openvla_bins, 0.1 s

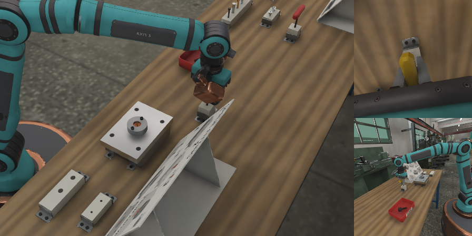R 99 -63 1382, -2 68 73, 85 39 -35, 17. Camera 1041, 2 -68 -73

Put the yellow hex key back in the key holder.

128 128 129 128 128 128 108
